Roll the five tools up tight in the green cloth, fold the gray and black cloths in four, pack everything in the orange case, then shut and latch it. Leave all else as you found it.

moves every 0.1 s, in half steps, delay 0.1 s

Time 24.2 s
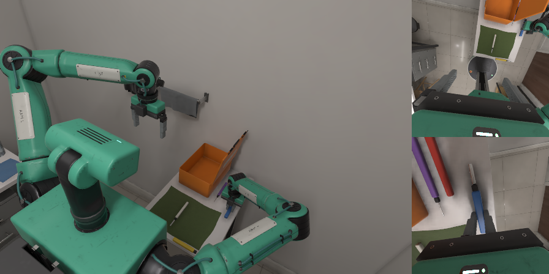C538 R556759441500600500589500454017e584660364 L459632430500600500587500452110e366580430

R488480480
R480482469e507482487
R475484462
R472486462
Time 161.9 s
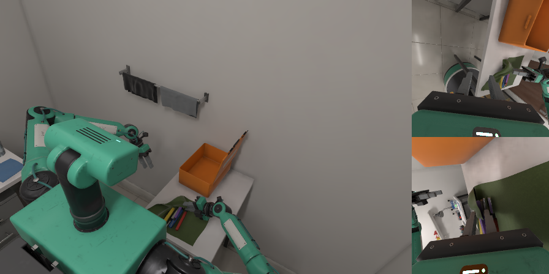C538 R497756440422547541542588478020e576718332 L444732482544587476576450459039e340654460

hold
hold
hold
hold
hold
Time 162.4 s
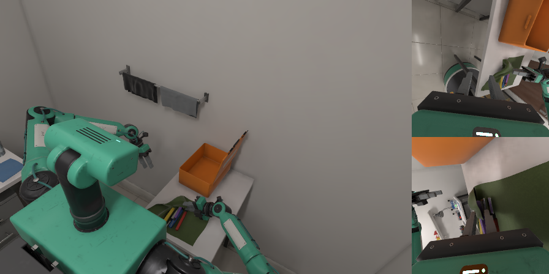C538 R497755440422547541542588478020e576718332 L444732482544587476576450459039e339654460

hold
R501500499500500500494
hold
hold
hold
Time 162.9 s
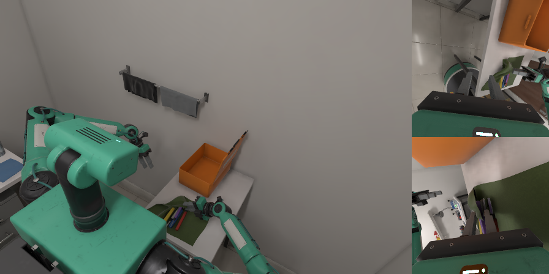C538 R497756440422547541542588477020e576718332 L444732482544587476576450459039e339654460

hold
R500498497501500501495
hold
R500498497500500500497
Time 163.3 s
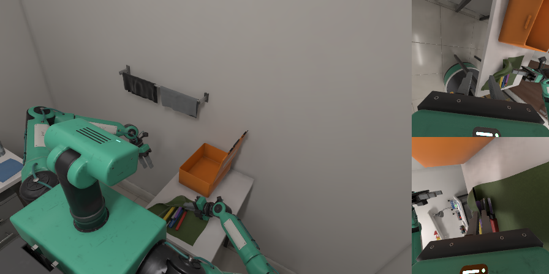C538 R497756440422547542541588478007e576718332 L444732482544587476576450459039e339654460

hold
R499498499500500500497
hold
hold
